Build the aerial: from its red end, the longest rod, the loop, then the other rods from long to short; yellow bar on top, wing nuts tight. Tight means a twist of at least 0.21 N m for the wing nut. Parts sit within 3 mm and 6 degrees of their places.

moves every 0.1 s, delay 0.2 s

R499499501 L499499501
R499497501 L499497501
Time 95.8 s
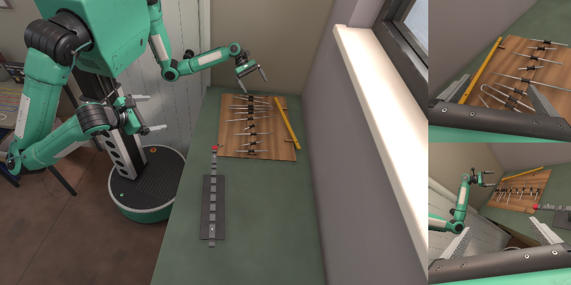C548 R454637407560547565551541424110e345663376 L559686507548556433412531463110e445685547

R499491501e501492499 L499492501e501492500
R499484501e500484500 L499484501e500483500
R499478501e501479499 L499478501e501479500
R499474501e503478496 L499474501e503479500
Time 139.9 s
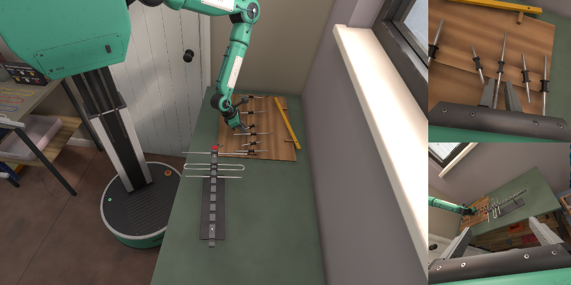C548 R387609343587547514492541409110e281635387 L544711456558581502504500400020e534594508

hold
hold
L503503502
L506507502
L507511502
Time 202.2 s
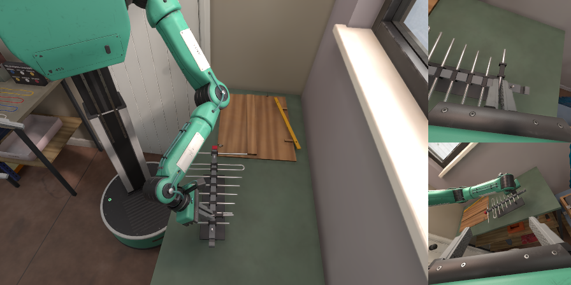C548 R387609342587547514492541409110e281635387 L500686332562579501501501400006e502631419

L494515482
L497517492
L500513499
L501507502
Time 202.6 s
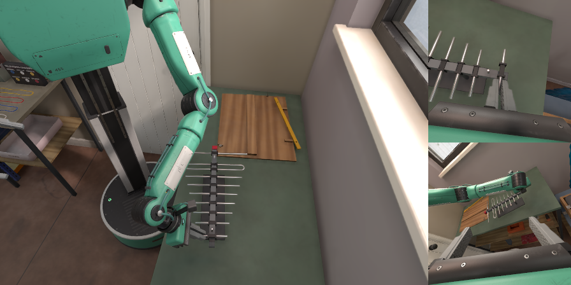C548 R386609342587547514492541409110e281635387 L495690319562578499498500400006e492628407

hold
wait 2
L500499502
hold
L501499503
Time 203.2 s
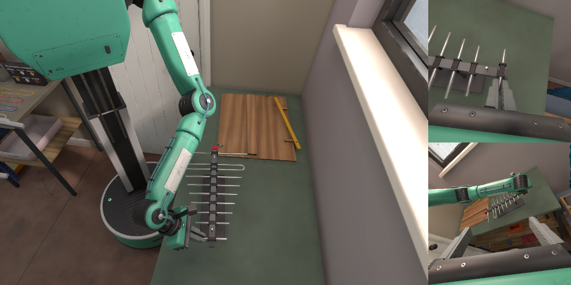C548 R387609343587547514492541409110e281635387 L495693319562578499498500400006e490629406

hold
L501499503
hold
hold
L500502501501500501500
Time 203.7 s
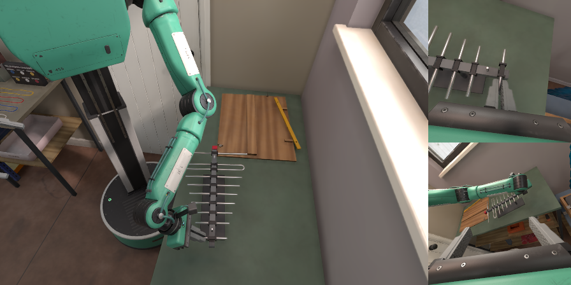C548 R387609343587547514492541409110e281635387 L495693320562578499498500400006e490629407

L500506500
L500508500500500501500
L499508501
L499508502
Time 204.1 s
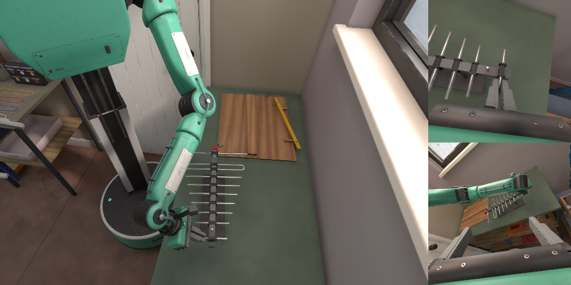C548 R387609343587547514492541409110e281635387 L495694320561579499498501400006e489629406

L500507502
L501504501
hold
hold
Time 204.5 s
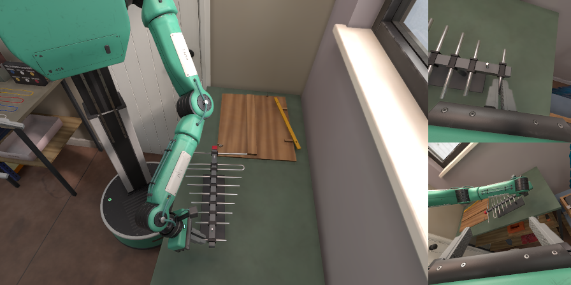C548 R387609343587547514492541409110e281635387 L495698320561579499498501400006e488630406

L500499501500500500511
hold
hold
hold
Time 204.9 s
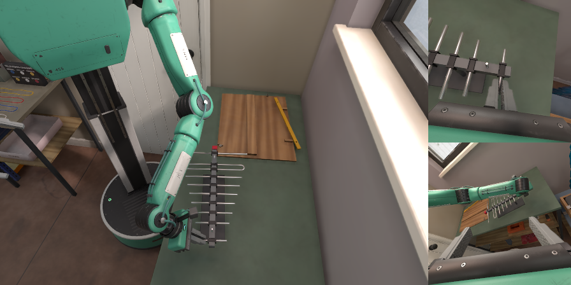C548 R387609343587547514492541409110e281635387 L495699319561579500498501400016e487630406

hold
hold
L499494502
L498487502
L498475504
